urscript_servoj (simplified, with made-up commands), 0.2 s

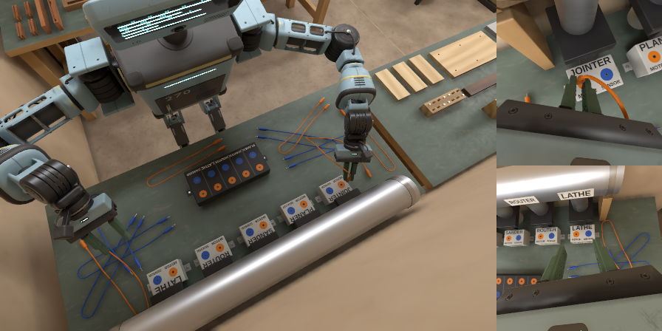R joints 122 74 -76 118 -101 76 -144, 528 -355 290, 61 10 -78, 16 -99 0, 46. L joints 102 66 -85 94 77 -47 -2, 621 384 100, 57 -20 -79, -51 -85 -15, 11. Torso joints 422. Base. Camera 725 -94 935, -34 19 -92, 45 89 2
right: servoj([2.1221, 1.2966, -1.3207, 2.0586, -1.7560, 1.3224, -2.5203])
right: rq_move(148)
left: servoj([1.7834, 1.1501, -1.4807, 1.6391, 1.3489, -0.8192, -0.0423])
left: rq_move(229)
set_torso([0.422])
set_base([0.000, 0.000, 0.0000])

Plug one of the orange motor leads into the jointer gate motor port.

left: servoj([1.7604, 1.1389, -1.4695, 1.6334, 1.3537, -0.8198, 0.1151])
left: rq_move(255)
